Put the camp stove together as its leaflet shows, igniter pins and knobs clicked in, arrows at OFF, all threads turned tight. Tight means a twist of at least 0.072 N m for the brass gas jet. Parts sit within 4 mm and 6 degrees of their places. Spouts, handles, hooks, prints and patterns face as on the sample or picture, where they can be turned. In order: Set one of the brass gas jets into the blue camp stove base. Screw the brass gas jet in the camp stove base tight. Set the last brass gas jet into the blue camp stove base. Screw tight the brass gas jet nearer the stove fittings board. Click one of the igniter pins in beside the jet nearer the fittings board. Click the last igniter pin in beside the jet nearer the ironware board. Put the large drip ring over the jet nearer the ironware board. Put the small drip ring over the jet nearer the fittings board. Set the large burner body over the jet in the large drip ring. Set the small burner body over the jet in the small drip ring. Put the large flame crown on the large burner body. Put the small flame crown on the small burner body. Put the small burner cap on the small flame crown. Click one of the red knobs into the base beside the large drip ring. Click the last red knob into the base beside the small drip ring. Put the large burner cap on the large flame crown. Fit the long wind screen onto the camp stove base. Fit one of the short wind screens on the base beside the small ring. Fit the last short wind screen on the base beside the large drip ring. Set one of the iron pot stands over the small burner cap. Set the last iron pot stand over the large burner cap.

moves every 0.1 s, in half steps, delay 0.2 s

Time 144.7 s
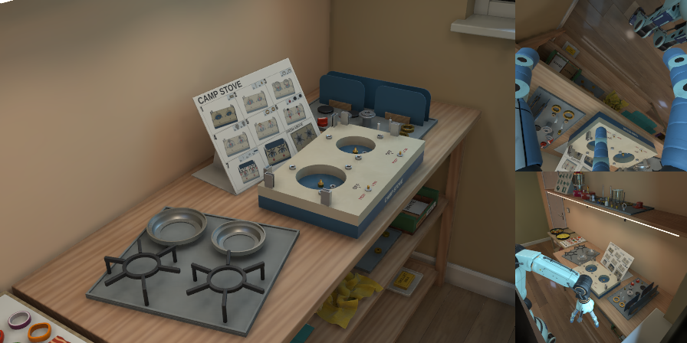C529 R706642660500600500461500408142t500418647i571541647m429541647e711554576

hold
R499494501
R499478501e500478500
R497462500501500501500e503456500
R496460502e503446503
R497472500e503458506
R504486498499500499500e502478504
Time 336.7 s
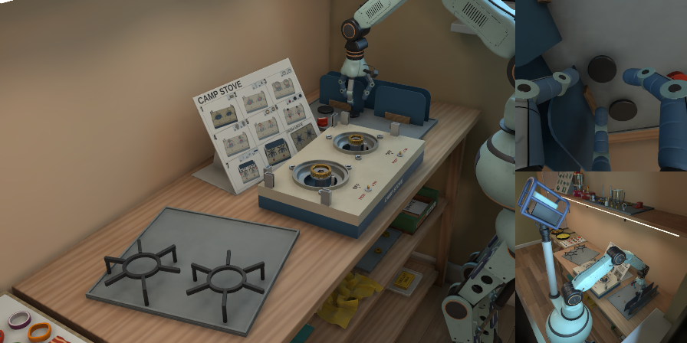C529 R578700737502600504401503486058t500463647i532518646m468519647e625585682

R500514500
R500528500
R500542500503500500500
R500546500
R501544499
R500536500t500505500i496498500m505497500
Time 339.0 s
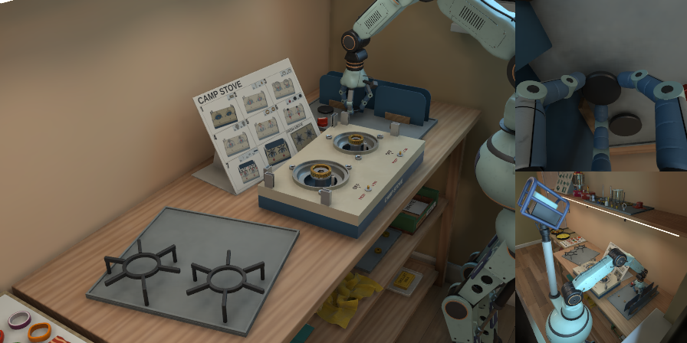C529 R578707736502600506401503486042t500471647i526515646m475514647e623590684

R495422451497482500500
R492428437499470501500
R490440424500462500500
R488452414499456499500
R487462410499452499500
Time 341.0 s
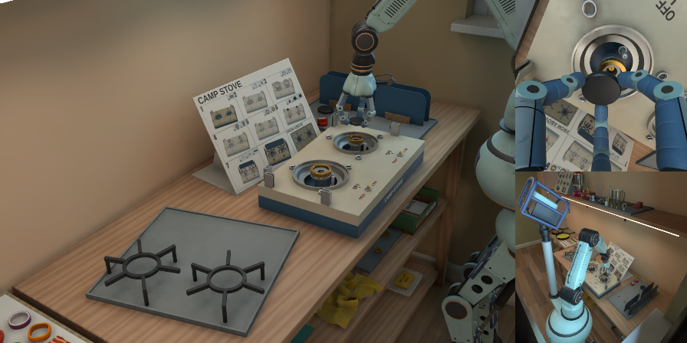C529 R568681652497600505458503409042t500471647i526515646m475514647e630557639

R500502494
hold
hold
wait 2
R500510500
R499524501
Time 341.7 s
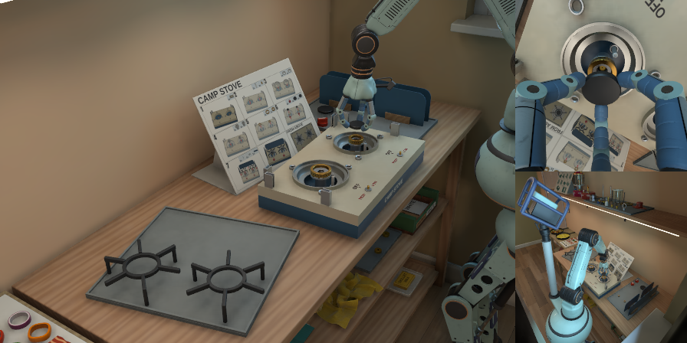C529 R567682648497600504458502409042t500471647i526515646m475514647e629557637

R499530501
R500530500
R501524501501498501500
R501520501
R500514500
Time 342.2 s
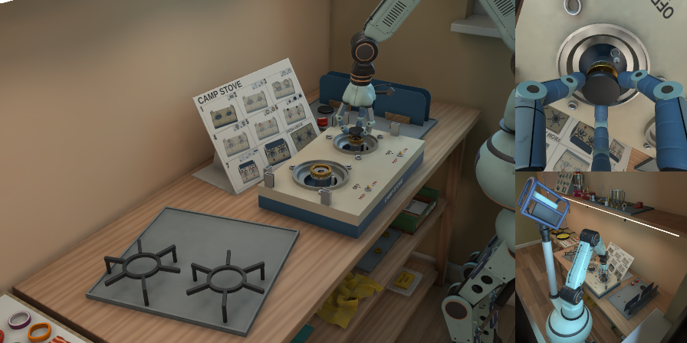C529 R567688649497600504458502409042t500471647i526515646m475514647e626560638

R500508500
R500504500
hold
hold
Rt500507498i492495497m509495497
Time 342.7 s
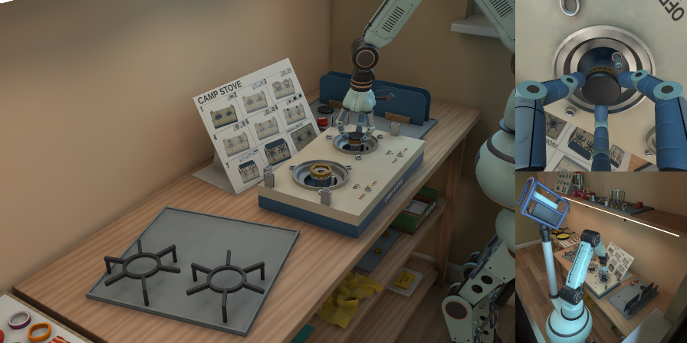C529 R567692649496600505459503409042t500471647i526515646m475514647e624561638

Rt500502499i497498499m503498499
Rt500499500i501501500m499500500
R500498500t500497500i503502500m497501500
Rt500495500i504503500m496502500
R500500500t500494500i505503500m494503500
Rt500496500i503501500m496502500
Ri501500500
hold
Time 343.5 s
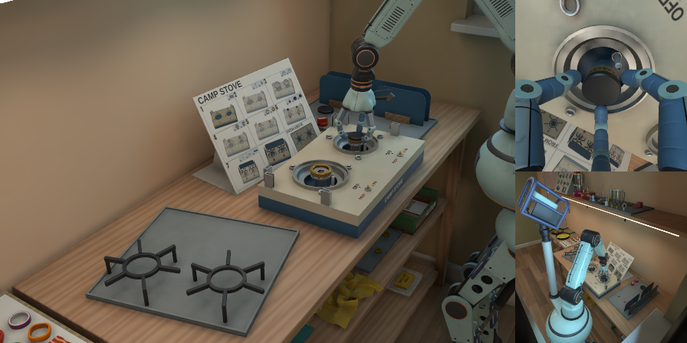C529 R567692649496600505459503409054t500465647i531518647m470517647e624561638

hold
R500498500
R500488500
R500476500t500504500i496498500m504498500
R500464508500502500500t500504499i496498499m505497498
R498452520t500503500i497498500m503498500
R495446540499506499500t500503499i496498499m504498499
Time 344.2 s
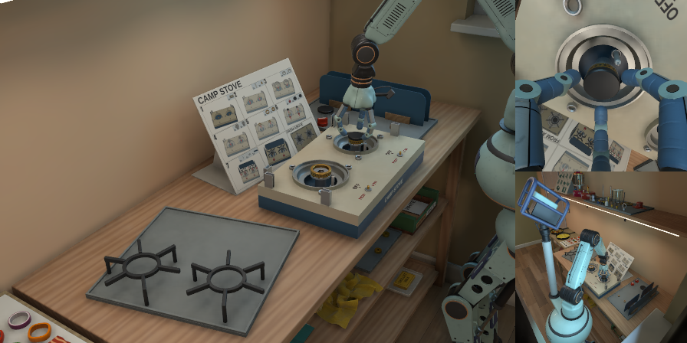C529 R567688649496600505459503409052t500466647i529517647m470517647e625560638

R493446557499510499500t500499500i501500500m499500500
R492450575499510499500t500500501i500500501m499500500
R492456586497510497500t500500501i501501501
R489466595497512497500
R486478595499512499500
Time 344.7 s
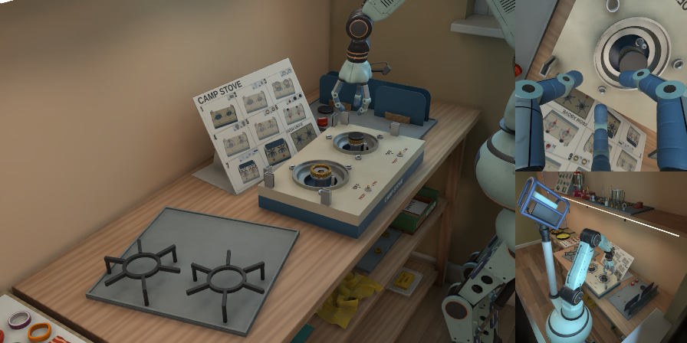C529 R566675661497600504453502412047t500468646i527516646m473515646e632556642

R486492595499512499500
R484508595499512499500
R479526591500512500500
R476542585500512500500
R476554580499510499500
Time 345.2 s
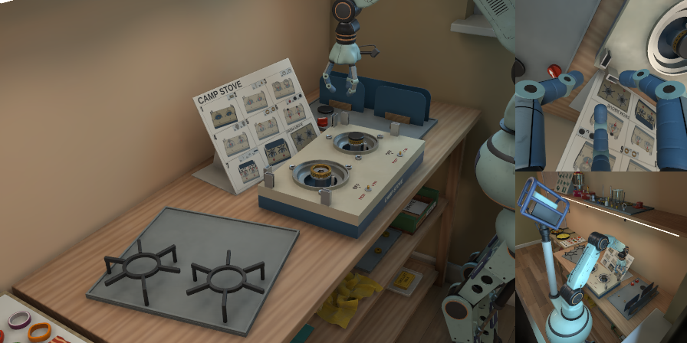C529 R561672690499600501443500418047t500468647i528516647m472515646e628562653

R475560575501508499500
R473564568
R473566563501502501500
R476560557
R480552547
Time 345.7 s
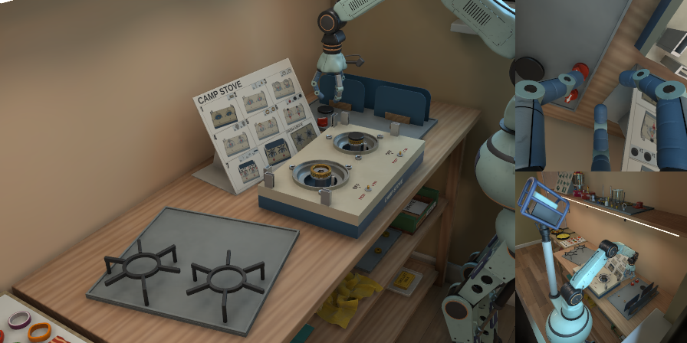C529 R554687711501600500437501422047t500468647i528516647m472515646e618579667

R485542533
R489530523
R492518514
R496512507
hold
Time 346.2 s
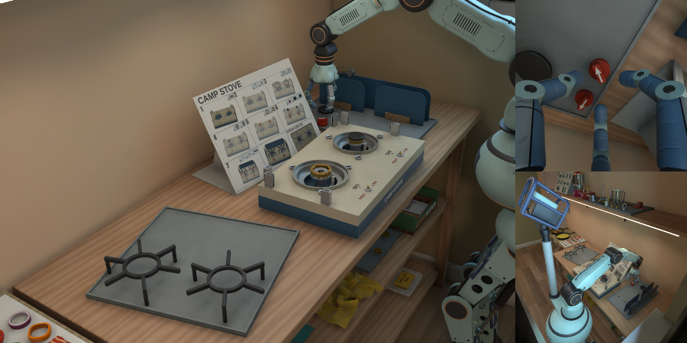C529 R550698721500600500437500423047t500468647i528516647m472515646e612595675

R500502500
hold
hold
R500512500
R500528500
R499540499
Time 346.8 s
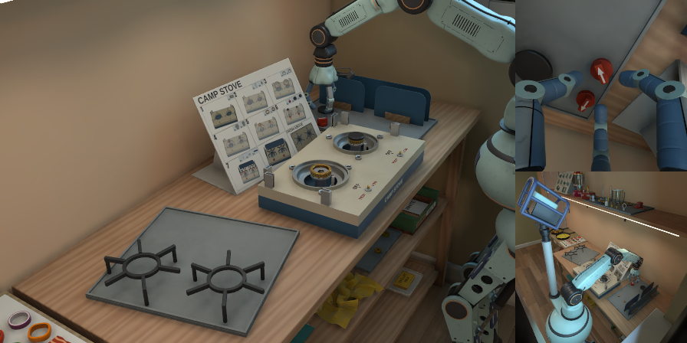C529 R550700722500600501437500423047t500468647i528516647m472515646e611596676

R499546499
R500544500
R500534500t500506500i495497500m504498501
R500522500
R500512500t500506500i495497500m504498500
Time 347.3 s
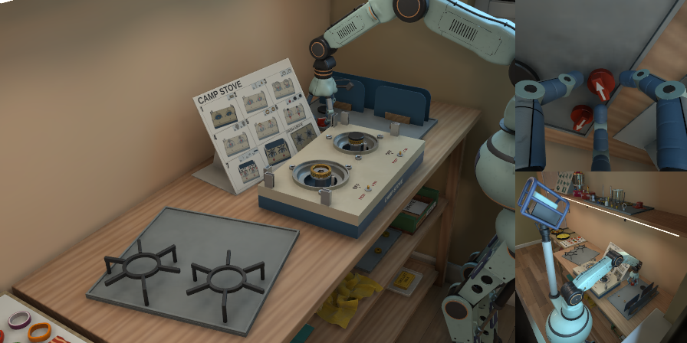C529 R550710722500600500437500423047t500468647i528516647m472515646e609602677

R500506500t500506500i495497500m506497500
Rt500506500i495497500m506497500
Rt500506500i495497500
Rt500505498i494496497m506497497
Rt500511494i485491492m515491492
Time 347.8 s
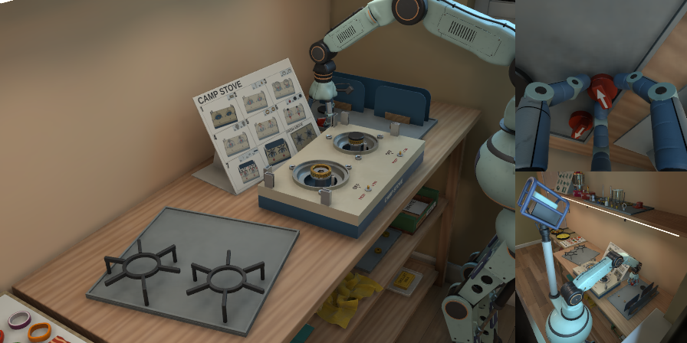C529 R549714722500600501437500423033t500477647i522513647m478513647e609604678

Rt500518490i476486486m523486486
Rt500519490i475486485m524486486
hold
R500498500
R500488500i475487486
R501476499
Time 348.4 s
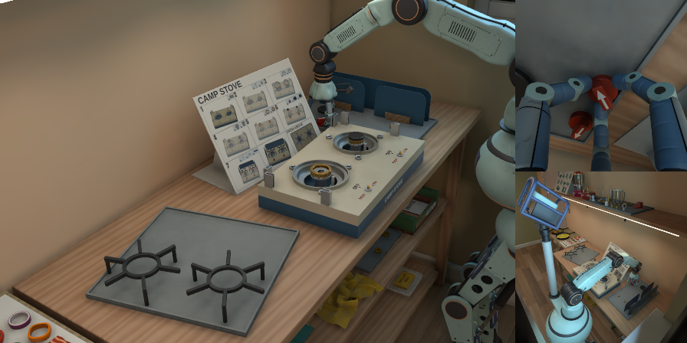C529 R550714722500600501437500423028t500480646i520511646m480512646e609604678

R503462497
R503448494499500499500
R504434487
R508426474
R513422457
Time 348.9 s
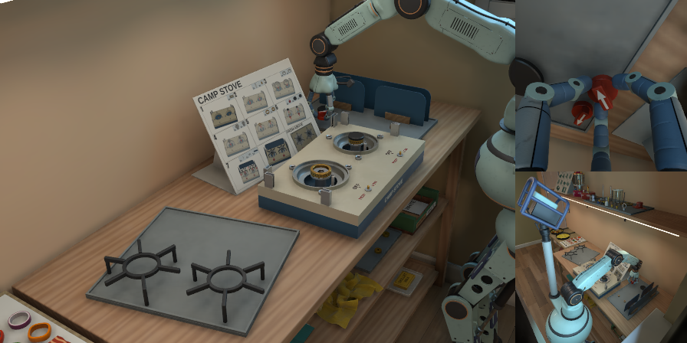C529 R550706721500600500437500423028t500480646i520511646m480512646e610599676

R521426443
R525436430500496500500
R525446422500488500500t500517492i475488486
R528458416499476499500
R529466412499462499500
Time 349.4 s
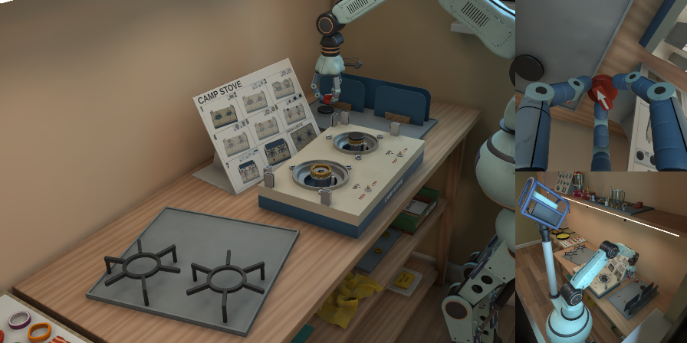C529 R554686708500600501438500422028t500480646i520511646m480512646e617579667

R528476410499448499500
R528480407499436499500
R526486406499432499500
R525490405499430499500
R522496405499430499500
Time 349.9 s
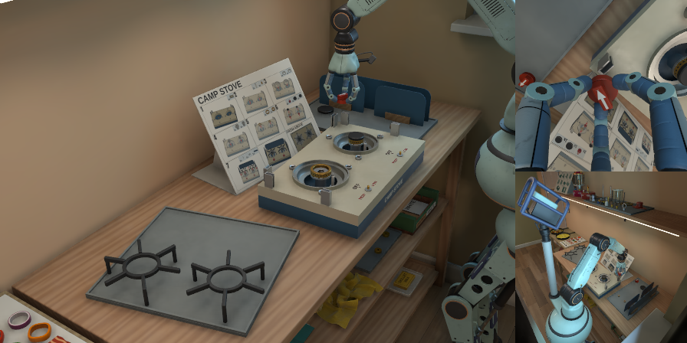C529 R562677684500600501474500404028t500480646i520511646m480512646e626563653

R519498405499432499500
R516502402499430499500
R511506402497430500500
R505510402497430500500i474488485
R499510402500430500500
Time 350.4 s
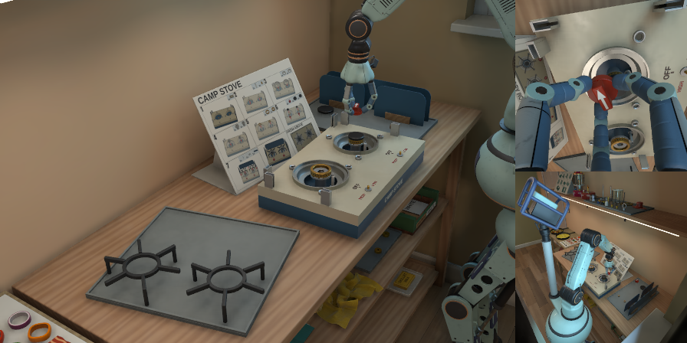C529 R568676660500600501533500405028t500480646i520511646m480512646e632556641

R497512402500432500500
R497512402499432499500
R495510404497432500500
R494508403497432500500
R494508403499438501500
